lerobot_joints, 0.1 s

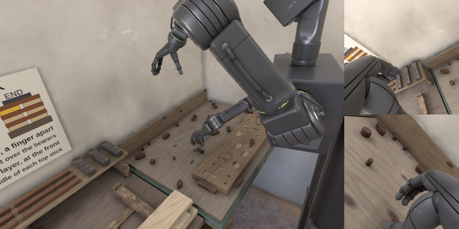R joints 22 46 -59 103 3 -59 74, 477 -222 98, 6 -1 -100, 99 -15 7, 35, tips 12 16 104, 20 63 105, 5 63 105, -9 34 56, -18 33 51. L joints 146 17 -116 100 106 -68 75, 485 5 608, 0 0 -100, -100 0 0, 81, tips 13 10 103, 18 -89 104, 3 -90 105, -11 -90 102, -24 -88 86. Torso joints 905. Base. Camera 124 681 837, 42 -77 -47, -90 -42 -11
{"right_j1.pos": 22.1, "right_j2.pos": 46.4, "right_j3.pos": -59.4, "right_j4.pos": 102.6, "right_j5.pos": 2.8, "right_j6.pos": -59.1, "right_j7.pos": 74.2, "right_grip.pos": 43, "right_thumb_x.pos": 12.5, "right_thumb_y.pos": 15.6, "right_thumb_z.pos": 104.2, "right_index_x.pos": 19.8, "right_index_y.pos": 62.8, "right_index_z.pos": 105.2, "right_middle_x.pos": 5.2, "right_middle_y.pos": 62.8, "right_middle_z.pos": 105.1, "right_ring_x.pos": -8.6, "right_ring_y.pos": 33.9, "right_ring_z.pos": 55.8, "right_little_x.pos": -18.0, "right_little_y.pos": 33.1, "right_little_z.pos": 50.5, "left_j1.pos": 146.3, "left_j2.pos": 17.1, "left_j3.pos": -115.8, "left_j4.pos": 99.9, "left_j5.pos": 106.0, "left_j6.pos": -68.3, "left_j7.pos": 75.4, "left_grip.pos": 100, "left_thumb_x.pos": 12.7, "left_thumb_y.pos": 10.3, "left_thumb_z.pos": 103.3, "left_index_x.pos": 17.7, "left_index_y.pos": -89.0, "left_index_z.pos": 104.3, "left_middle_x.pos": 3.3, "left_middle_y.pos": -89.5, "left_middle_z.pos": 105.2, "left_ring_x.pos": -10.5, "left_ring_y.pos": -90.1, "left_ring_z.pos": 102.1, "left_little_x.pos": -23.7, "left_little_y.pos": -87.9, "left_little_z.pos": 85.7, "t1.pos": 905.3, "forward.pos": 0.0, "left.pos": 0.0, "turn_left.pos": 0.0}

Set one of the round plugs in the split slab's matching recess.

{"right_j1.pos": 28.7, "right_j2.pos": 34.9, "right_j3.pos": -59.1, "right_j4.pos": 90.4, "right_j5.pos": 3.8, "right_j6.pos": -61.1, "right_j7.pos": 71.7, "right_grip.pos": 43, "right_thumb_x.pos": 12.5, "right_thumb_y.pos": 15.4, "right_thumb_z.pos": 104.2, "right_index_x.pos": 20.6, "right_index_y.pos": 62.6, "right_index_z.pos": 105.2, "right_middle_x.pos": 5.2, "right_middle_y.pos": 63.3, "right_middle_z.pos": 105.0, "right_ring_x.pos": -8.6, "right_ring_y.pos": 33.9, "right_ring_z.pos": 55.9, "right_little_x.pos": -17.8, "right_little_y.pos": 33.1, "right_little_z.pos": 50.6, "left_j1.pos": 146.4, "left_j2.pos": 17.2, "left_j3.pos": -115.8, "left_j4.pos": 100.0, "left_j5.pos": 106.0, "left_j6.pos": -68.2, "left_j7.pos": 75.5, "left_grip.pos": 100, "left_thumb_x.pos": 12.7, "left_thumb_y.pos": 10.3, "left_thumb_z.pos": 103.3, "left_index_x.pos": 17.7, "left_index_y.pos": -89.0, "left_index_z.pos": 104.3, "left_middle_x.pos": 3.3, "left_middle_y.pos": -89.5, "left_middle_z.pos": 105.2, "left_ring_x.pos": -10.5, "left_ring_y.pos": -90.1, "left_ring_z.pos": 102.1, "left_little_x.pos": -23.7, "left_little_y.pos": -87.9, "left_little_z.pos": 85.7, "t1.pos": 905.4, "forward.pos": 0.0, "left.pos": 0.0, "turn_left.pos": 0.0}
